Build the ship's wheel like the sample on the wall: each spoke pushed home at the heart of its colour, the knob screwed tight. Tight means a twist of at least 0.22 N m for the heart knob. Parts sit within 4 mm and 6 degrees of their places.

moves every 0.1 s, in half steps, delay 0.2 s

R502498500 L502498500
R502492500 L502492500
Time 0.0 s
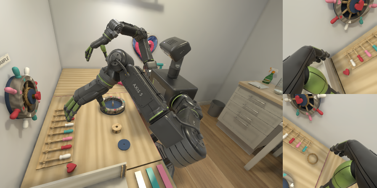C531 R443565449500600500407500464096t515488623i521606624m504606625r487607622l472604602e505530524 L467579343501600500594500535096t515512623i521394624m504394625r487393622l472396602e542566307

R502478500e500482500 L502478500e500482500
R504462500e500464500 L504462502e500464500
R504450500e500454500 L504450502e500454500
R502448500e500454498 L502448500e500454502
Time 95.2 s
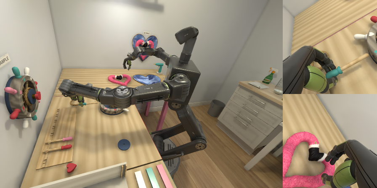C531 R482613556500600500422500563028t515526624i523569625m507569625r490541566l479539560e561572590 L423636424516598507536500407013t515467624i523439625m507439625r490458556l478458551e493583380

L506530505500506496500
L514524505500504498500
L521512506
L527502507
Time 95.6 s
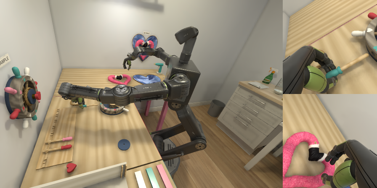C531 R482613556500600500422500563028t515526624i523569625m507569625r490541566l479539560e561572590 L424642425519598506531500405013t515467624i523439625m507439625r490458556l478458551e492586386

L537498510
L545496515
L550498517e521500448
L552498517e519494454
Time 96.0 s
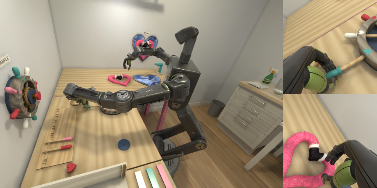C531 R482613556500600500422500563028t515526624i523569625m507569625r490541566l479539560e561572590 L430642427519598506531500405013t515467624i523439625m507439625r490458556l478458551e495587378

L549496517
L541496514
L529498509
L519500506
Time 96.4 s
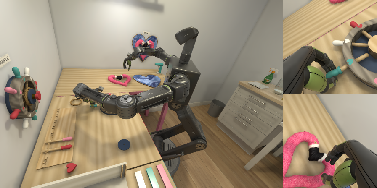C531 R482613556500600500422500563028t515526624i523569625m507569625r490541566l479539560e561572590 L440642431519598506531500405013t515467624i523439625m507439625r490458556l478458551e500587367

L512498503
hold
hold
hold
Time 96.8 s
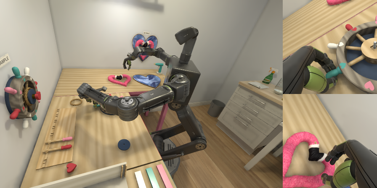C531 R482613556500600500422500563028t515526624i523569625m507569625r490541566l479539560e560572590 L444642432519598506531500405013t515467624i523439625m507439625r490458556l478458551e502587364

Lt500491497i499504499m499505498
Lt500499500i500501500m500501500
Lt500502500i500498500m500498500
Lt500504500i500496500m501496500
Lt500506500i500493500m500493500r500501502l500501501
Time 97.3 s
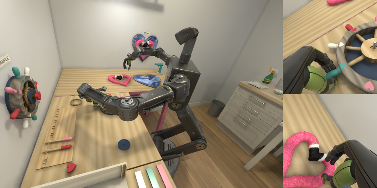C531 R482613556500600500422500563028t515526624i523569625m507569625r490541566l479539560e560572590 L444642432519598506531500405016t515469625i524438626m506438626r490458556l478458551e502587364

Lt500506500r500501504l500501504
Lt500504500m500497500l500501503
Lt500501500i500499500r500501507l501501505
L500492498r500501505
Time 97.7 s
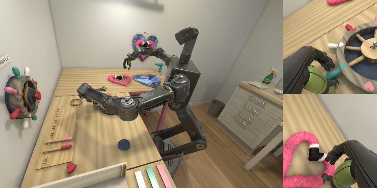C531 R482613556500600500422500563028t515526624i523569625m507569625r490541566l479539560e560572590 L444642432519598506531500405028t515474625i524432625m507432626r490459559l478459553e502587364

L498478498r500501504l500500503
L496454496500496500500r500500502l500500502
L496428496500488500500r500500502l500500502
L497416490500472500500
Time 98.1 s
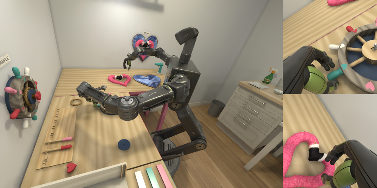C531 R482613556500600500422500563028t515526624i523569625m507569625r490541566l479539560e560572590 L443639432519598506532500405028t515475625i524432626m507432625r490460564l478460557e502586364

L498422480500454502500e525454456
L499436468500442502500l501501501
L499452456502436500500
L495466447502434500500
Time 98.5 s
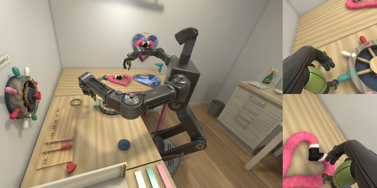C531 R482613556500600500422500563028t515526624i523569625m507569625r490541566l479539560e561573590 L442623429516598510555500417028t515475625i524432626m507432625r490460566l478460559e505578358

L494478443500436500500
L494486441500436500500
L494492439500434500500
L494496437500434500500
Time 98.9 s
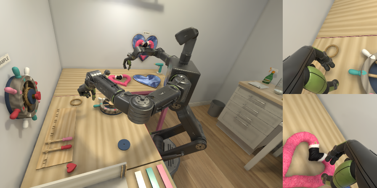C531 R482613556500600500422500563028t515526624i523569625m507569625r490541566l479539560e560573590 L440616417509598516588500452028t515475625i524432626m507432625r490460566l479461560e513573348

L494496439500436500500
L494498439500436500500e513492489
L494498439500434500500e507492495
L492498439500434500500e500496500
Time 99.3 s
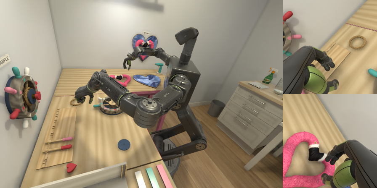C531 R482613556500600500422500563028t515526624i523569625m507569625r490541566l479539560e560573590 L438616404500598519600500500028t515475625i524432626m507432625r490460566l479461560e520572343

L494500439498436498500e493498505
L494498441498436498500e489494509
L494496441500434500500
L494498441500434500500
